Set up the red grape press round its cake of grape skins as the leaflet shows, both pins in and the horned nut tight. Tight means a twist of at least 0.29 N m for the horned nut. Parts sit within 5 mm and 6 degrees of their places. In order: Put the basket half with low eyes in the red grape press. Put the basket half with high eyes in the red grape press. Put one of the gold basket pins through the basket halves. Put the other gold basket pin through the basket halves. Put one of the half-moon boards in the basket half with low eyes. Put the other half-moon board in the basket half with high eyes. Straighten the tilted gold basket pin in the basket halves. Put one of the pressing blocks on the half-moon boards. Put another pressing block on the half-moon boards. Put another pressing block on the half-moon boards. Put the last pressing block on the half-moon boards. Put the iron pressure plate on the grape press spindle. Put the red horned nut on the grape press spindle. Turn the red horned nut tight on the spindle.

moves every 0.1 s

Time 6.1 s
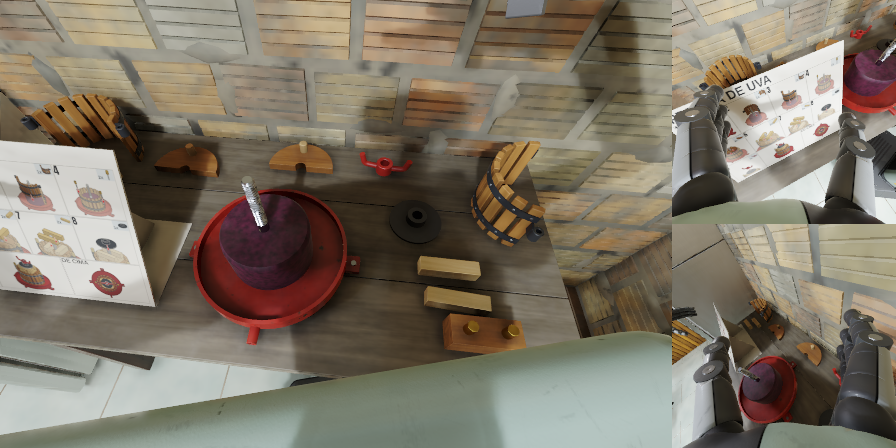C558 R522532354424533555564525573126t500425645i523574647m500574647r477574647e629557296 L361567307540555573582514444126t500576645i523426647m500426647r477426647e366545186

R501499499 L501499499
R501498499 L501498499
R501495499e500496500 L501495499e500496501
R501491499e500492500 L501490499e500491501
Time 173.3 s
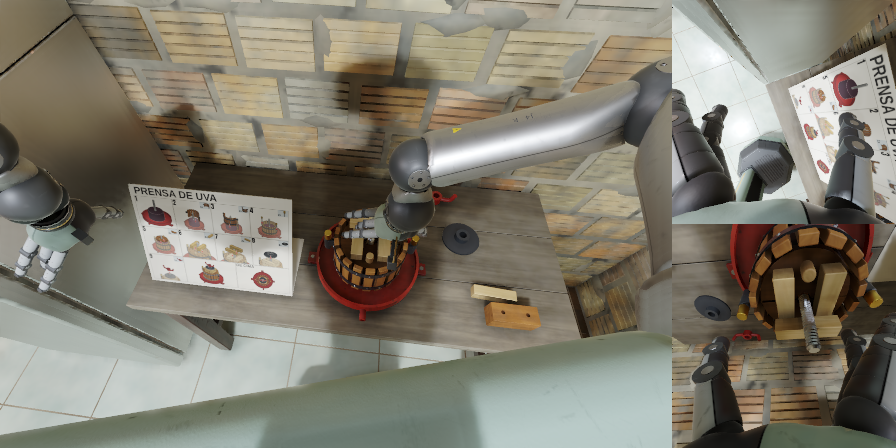C558 R533655344505592540401500512126t500425645i523603629m500574646r477601631e594556325 L375634328464591522551500586126t500576645i523398629m500426646r477399630e362539259

R527516455497502500500e519512490
R526517456e520513489
R527517457498501501500e522512485
R529517459497501501500e530516478
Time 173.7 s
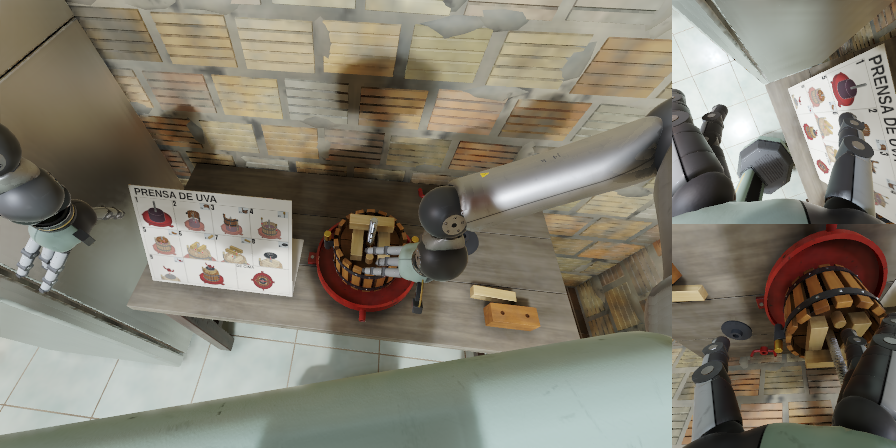C558 R545663325505593536401500514126t500425645i523603629m500574646r477601631e603561319 L375635328464591522551500586126t500576645i523398629m500426646r477399630e362538259

R534519466497501500500e540517469
R539519474498501500500e548509459
R544521482498501501500e554500446
R546520491498501501500e552498438
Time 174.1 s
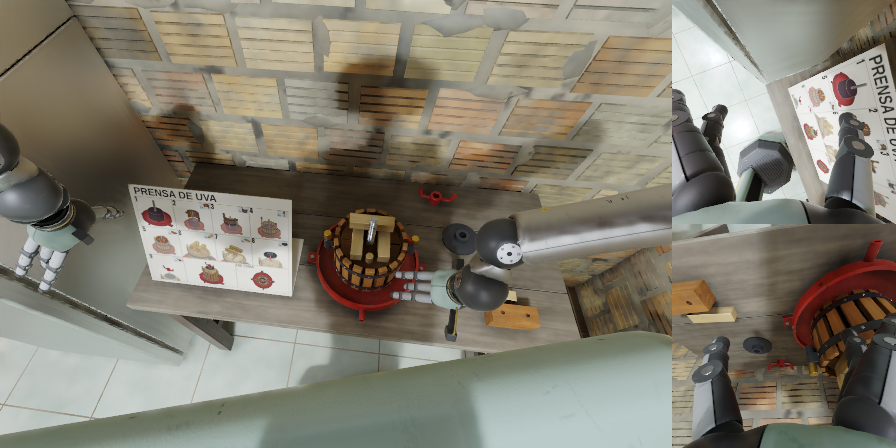C558 R563672316506594533401500516126t500425645i523603629m500574646r477601631e623565302 L375634328464591522551500586126t500576645i523398629m500426646r477399630e361539259

R549519500498501501500e542495439
R549519507498501501500
R547517513498501501500
R546517515
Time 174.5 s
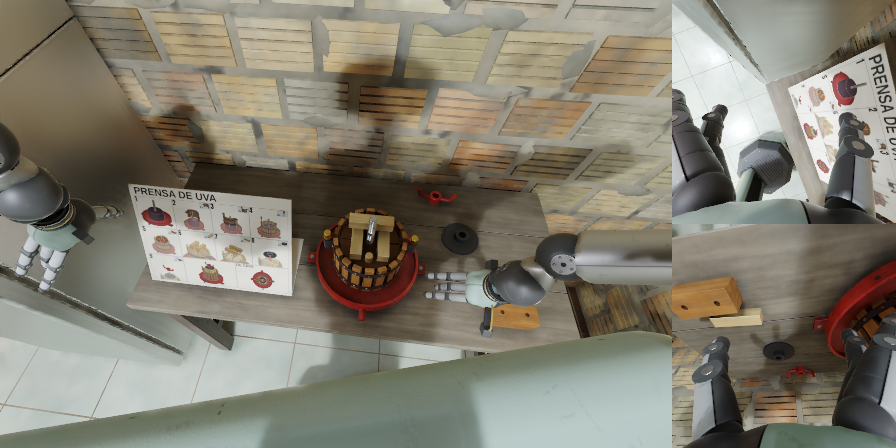C558 R584680320505595529402500517126t500425645i523603629m500574646r477601631e637562281 L375634328463590522551500586126t500576645i523398629m500426646r477399630e361539260

R547517516499501501500
R547518516498501501500
R547519516
R543520515499500500500
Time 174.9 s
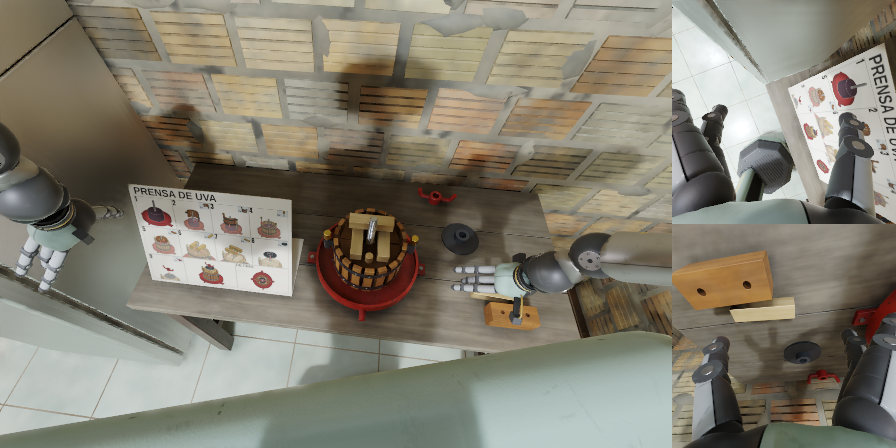C558 R604689327505596527402500518126t500425645i523603629m500574646r477601631e639561275 L375634328463590522551500586126t500576645i523398629m500426646r477399630e361539260

R532522510499501500500
R520521507499501500500
R509513502
hold
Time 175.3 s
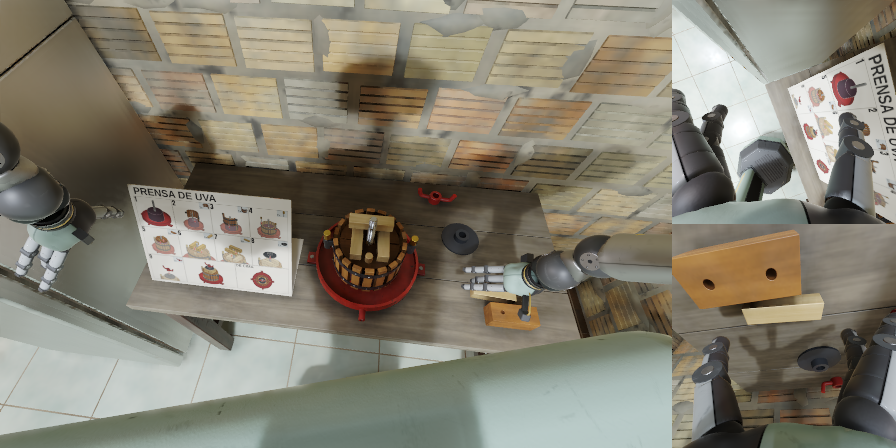C558 R612696330505597525402500519126t500425645i523603629m500574646r477601631e638564277 L375634328463590522551500586126t500576645i523398629m500426646r477399630e361539259

hold
hold
hold
hold
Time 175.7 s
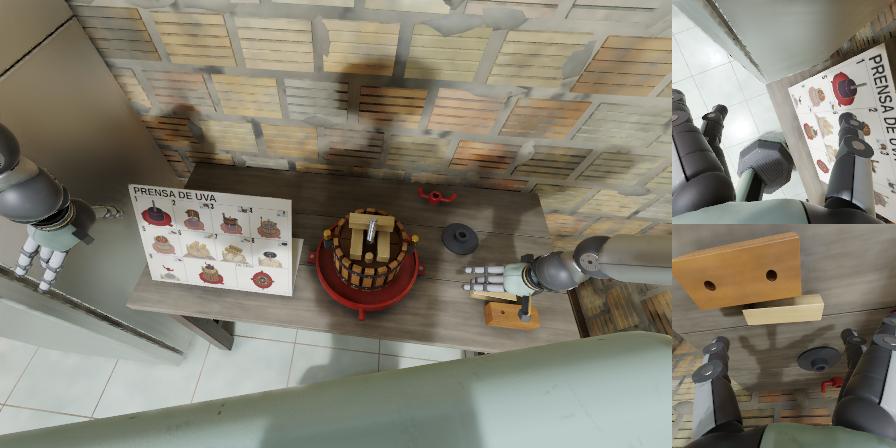C558 R612696330505597525402500519126t500425645i523603629m500574646r477601631e638564278 L375634328463590522551500586126t500576645i523398629m500426646r477399630e361539260

R500511500t500502501m500496501r500501499
R500523499t500506502i500498501m500491503r500499500
R500525499t500502501i500500499m500498501r500501499
R500521499t500500499i500501499m500501499r500504497
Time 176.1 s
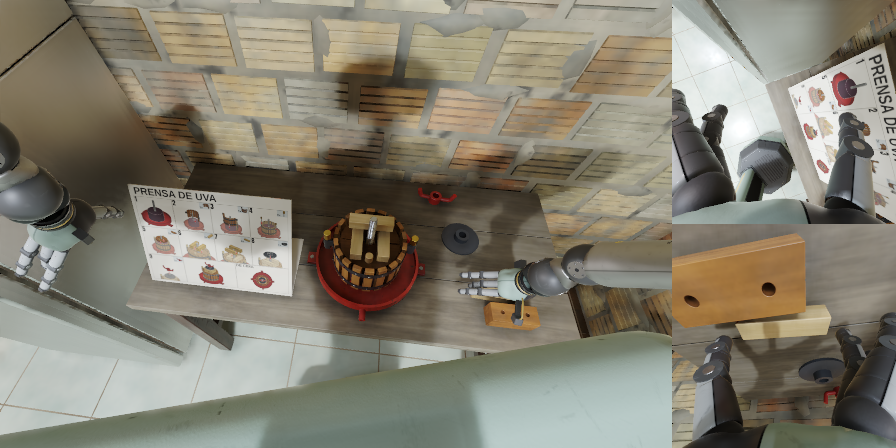C558 R612705330505597525402500519124t500428646i523601630m500570648r477599633e635568282 L375634328463591522551500586126t500576645i523398629m500426646r477399630e361539260

R500516499r500504496
R500512498t500499499m500502499
R500506498
hold
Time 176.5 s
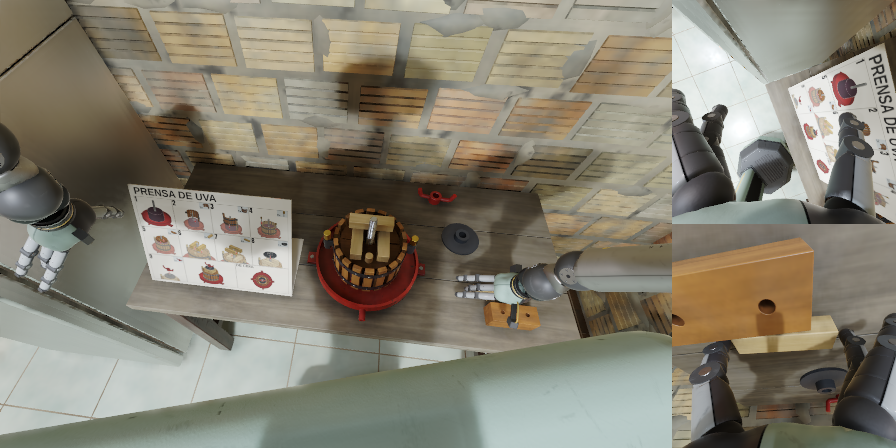C558 R612710329505597525402500519123t500429645i523603629m500570647r477602629e633572284 L375634328463590522551500586126t500576645i523398629m500426646r477399630e361539260

hold
Rt500502500m500498500
Rt500505500m500495500
Rt500505500m500495500
Rt500504500m500495500
Rt500503500m500496500
Rt500503500m500496500
Rt500503500m500496500
Rt500503501i500499501m500493501r500500501
Rt500514503i500495504m500475503r500497503
Rt500526504i500494505m500458501r500494505
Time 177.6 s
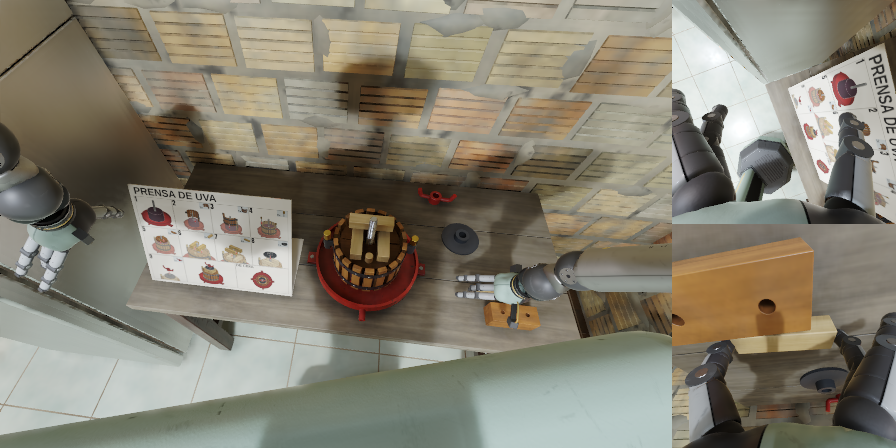C558 R612710329505597525402500519110t500434645i523600631m500562647r477601630e633572284 L375634328463590522551500586126t500576645i523398629m500426646r477399630e361539260

Rt500531503i500494505m500454499r500494505
Rt500532502i500494505m500453497r500494505
Ri500494505r500494505
Ri500493505r500493505
